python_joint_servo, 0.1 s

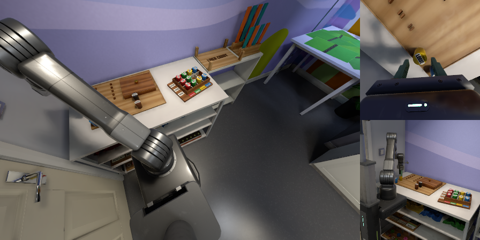R joints -36 56 68 0 56 69, 584 299 92, 0 0 -100, -55 -84 0, 58. Torso joints 534. Base. Camera -107 -28 720, 46 -23 -86, -44 -90 0
arm.servo_j([-0.627, 0.971, 1.191, -0.002, 0.979, 1.207])
arm.gripper.move(0.058)
torso.move(0.534)
base.move(0.000, 0.000, 0.000)

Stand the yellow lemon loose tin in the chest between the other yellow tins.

arm.servo_j([-0.628, 0.977, 1.192, -0.002, 0.972, 1.208])
